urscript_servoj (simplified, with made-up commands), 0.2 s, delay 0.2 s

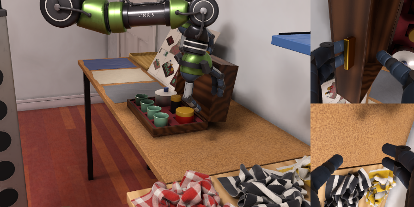R joints 42 -9 105 -9 -105 -44, 359 -437 943, 45 0 -89, 89 0 45, 58, tips 0 -38 145, 12 37 146, -12 37 147. L joints -44 39 50 9 -104 31, 534 -211 1005, 37 -10 -93, -90 23 -38, 43, tips 0 30 145, 12 -30 147, -12 -30 147. Torso joints 811. Base. Camera -286 -1079 1263, 55 75 -35, 81 -58 3
right: servoj([0.7325, -0.1649, 1.8396, -0.1603, -1.8378, -0.7628])
right: rq_move(138)
right: set_thumb([0.000, -0.038, 0.145])
right: set_index([0.012, 0.037, 0.146])
right: set_middle([-0.012, 0.037, 0.147])
left: servoj([-0.7760, 0.6773, 0.8724, 0.1571, -1.8137, 0.5375])
left: rq_move(168)
left: set_thumb([0.000, 0.030, 0.145])
left: set_index([0.012, -0.030, 0.147])
left: set_middle([-0.012, -0.030, 0.147])
set_torso([0.811])
set_base([0.000, 0.000, 0.0000])

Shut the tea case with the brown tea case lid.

left: servoj([-0.8041, 0.5621, 1.0896, 0.1666, -1.9017, 0.5822])
left: rq_move(170)
left: set_thumb([0.000, 0.030, 0.146])
left: set_index([0.012, -0.028, 0.146])
left: set_middle([-0.012, -0.028, 0.146])
